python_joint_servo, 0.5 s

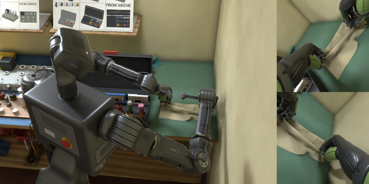R joints 36 36 -24 90 46 -71 0, 575 -259 852, 3 1 -100, 93 36 3, 0, tips 15 45 122, 22 56 125, 5 55 124, -12 52 122, -28 54 109. L joints 80 5 -99 84 41 -72 85, 532 -79 853, 3 -1 -100, -100 9 -3, 0, tips 16 -46 121, 22 -58 125, 4 -55 123, -13 -53 122, -28 -55 110. Torso joints 403. Base. Camera -544 -718 1953, 62 46 -63, 57 -82 -4
right.servo_j([0.622, 0.626, -0.425, 1.577, 0.796, -1.236, -0.008])
right.gripper.move(0.000)
right.move_thumb(0.015, 0.045, 0.122)
right.move_index(0.022, 0.056, 0.125)
right.move_middle(0.005, 0.055, 0.124)
right.move_ring(-0.012, 0.052, 0.122)
right.move_little(-0.028, 0.054, 0.109)
left.servo_j([1.394, 0.089, -1.723, 1.460, 0.723, -1.260, 1.488])
left.gripper.move(0.000)
left.move_thumb(0.016, -0.046, 0.121)
left.move_index(0.022, -0.058, 0.125)
left.move_middle(0.004, -0.055, 0.123)
left.move_ring(-0.013, -0.053, 0.122)
left.move_little(-0.028, -0.055, 0.110)
torso.move(0.403)
base.move(0.000, 0.000, 0.000)

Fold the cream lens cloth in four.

right.servo_j([0.621, 0.619, -0.428, 1.566, 0.791, -1.226, -0.012])
right.move_thumb(0.017, 0.058, 0.116)
right.move_index(0.021, 0.047, 0.121)
right.move_middle(0.005, 0.052, 0.123)
left.servo_j([1.398, 0.084, -1.743, 1.445, 0.728, -1.239, 1.495])
left.move_thumb(0.017, -0.057, 0.116)
left.move_index(0.021, -0.047, 0.121)
left.move_middle(0.004, -0.053, 0.123)
left.move_ring(-0.013, -0.052, 0.122)
